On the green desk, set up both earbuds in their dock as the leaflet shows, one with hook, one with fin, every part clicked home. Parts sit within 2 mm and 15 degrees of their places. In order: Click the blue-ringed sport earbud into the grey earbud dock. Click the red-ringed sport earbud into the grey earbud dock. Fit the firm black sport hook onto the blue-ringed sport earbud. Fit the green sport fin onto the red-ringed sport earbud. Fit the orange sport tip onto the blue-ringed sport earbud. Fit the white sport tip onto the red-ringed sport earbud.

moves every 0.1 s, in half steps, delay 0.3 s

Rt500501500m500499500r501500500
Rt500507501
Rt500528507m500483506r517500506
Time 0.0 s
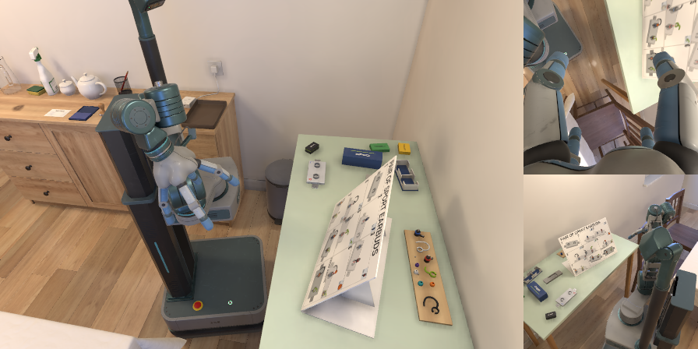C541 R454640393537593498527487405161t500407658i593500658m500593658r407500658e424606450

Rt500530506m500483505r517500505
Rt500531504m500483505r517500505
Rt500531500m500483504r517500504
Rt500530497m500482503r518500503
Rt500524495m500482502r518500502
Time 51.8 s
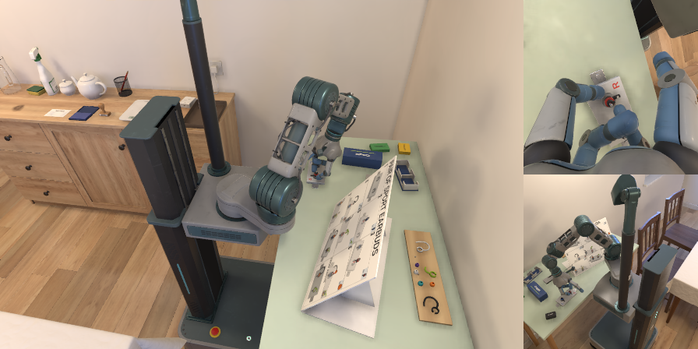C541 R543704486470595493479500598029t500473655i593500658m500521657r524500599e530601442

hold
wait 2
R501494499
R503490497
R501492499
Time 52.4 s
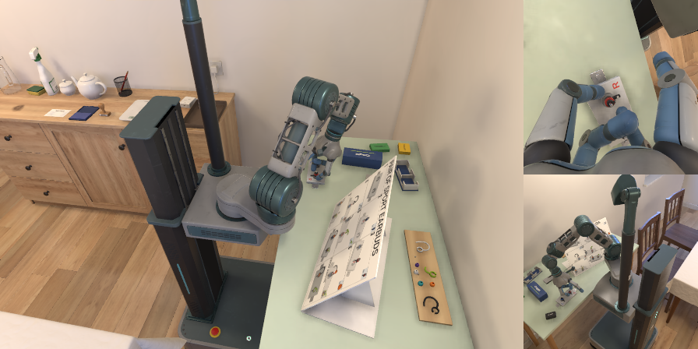C541 R543704486470595493479500598033t500474658i593500658m500526658r524500599e530601442

hold
hold
Rt500510500m500493501
Rt500510501
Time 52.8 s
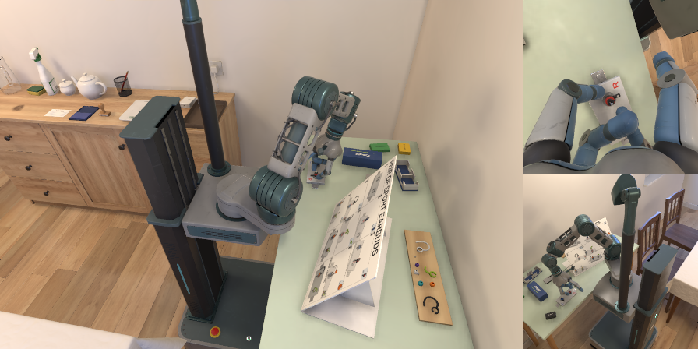C541 R544703485470595493479500598033t500474658i593500658m500526658r524500599e529601441

Rt500511500m500493501
Rt500508500m500493500
Rt500505499m500493500
Rm500492499
Rt500502499m500491498
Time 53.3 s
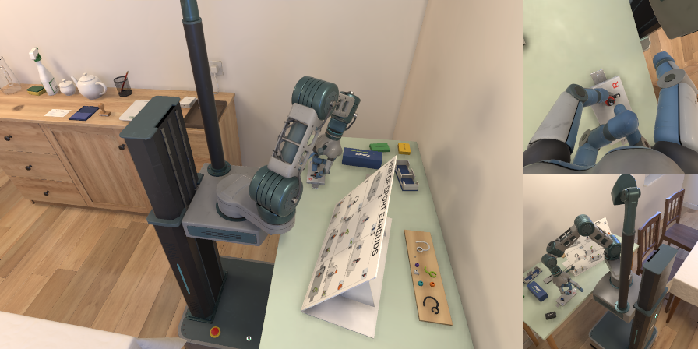C541 R544703485470595493479500598018t500484658i593500658m500520659r524500599e529601441

Rt500503499m500490498
Rt500505498m500489497
Rt500506497m500487495
R500500497t500508496m500486493
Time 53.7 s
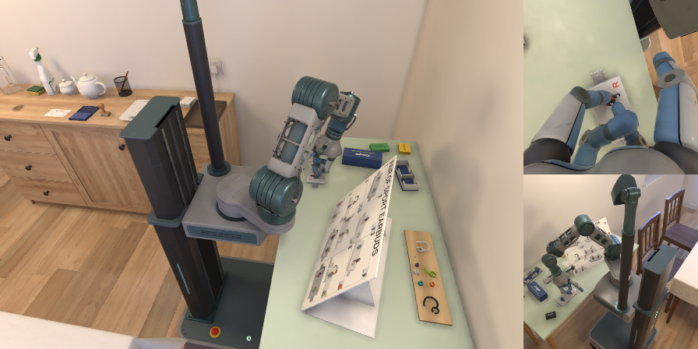C541 R544703485470595493479500598009t500487658i593500658m500514659r524500599e529601441

Rt500509495m500487493
Rt500510495m500488494
R500504497
R500508500
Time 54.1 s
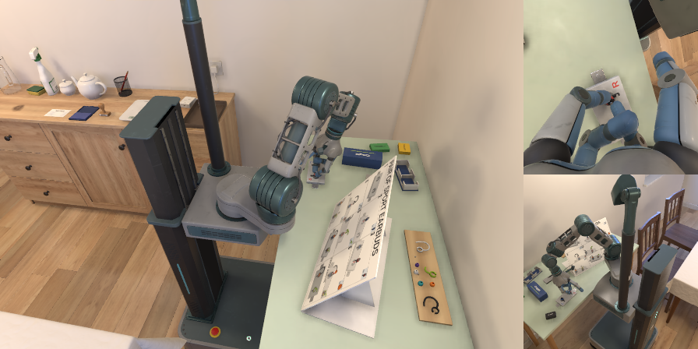C541 R544703485470595493479500598007t500487658i593500658m500513660r524500599e529601441

R500514500500500500500
R500518497t500501500m500495497
R500518497t500500501
R499518499m500494496
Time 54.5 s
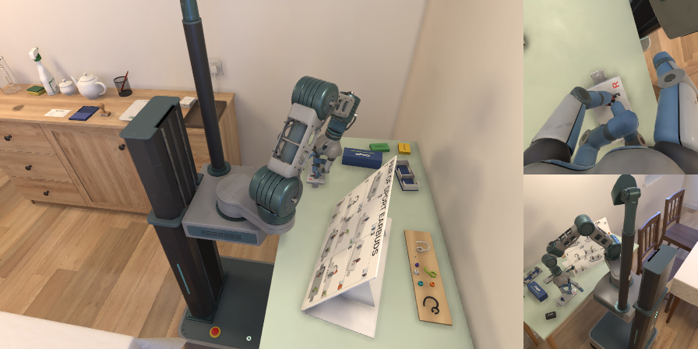C541 R544703485470595493478500598006t500488658i593500658m500513660r524500599e529601441

Rm500490495
Rt500501499m500486493
Rt500504497
hold
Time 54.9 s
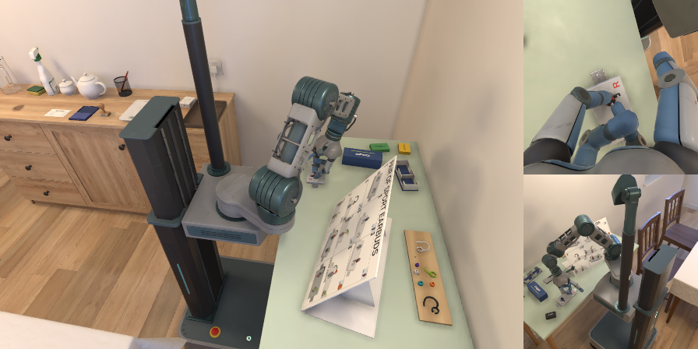C541 R544704485470595494478500598008t500487658i593500658m500514659r524500599e530601442

R500504497
R500498497
R500494497
R500492497
R500492497t500507498m500491497
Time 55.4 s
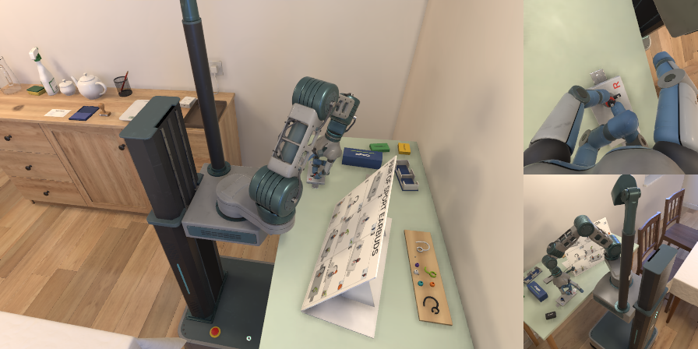C541 R544705486470595494478500598011t500485659i593500658m500514659r524500599e530601442

Rt500510497m500488495
Rt500511497m500487495
Rt500511496m500485493
Rt500511494
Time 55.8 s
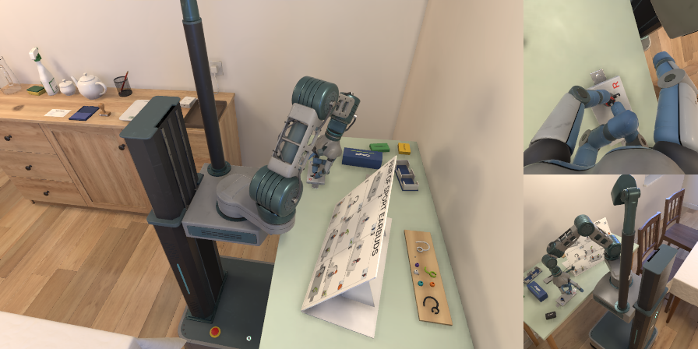C541 R543703485470595494478500598009t500486658i593500658m500514659r524500599e529601441

Rt500491499m500507500
hold
Rt500491499
Rt500490498m500507500
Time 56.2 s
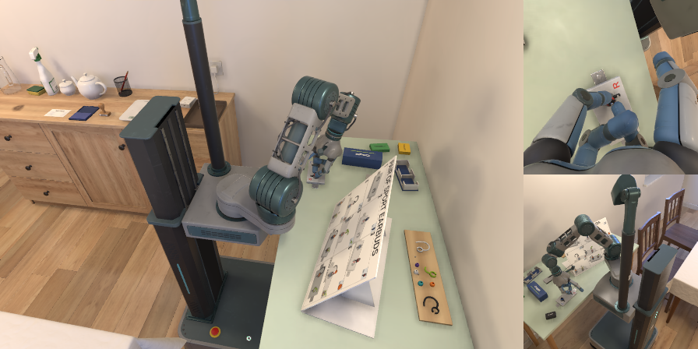C541 R544703485470595493479500598007t500489658i593500658m500515660r524500599e529601441

Rt500491500m500507500
Rt500494501m500506499
Rt500498501
Rt500501500m500501498
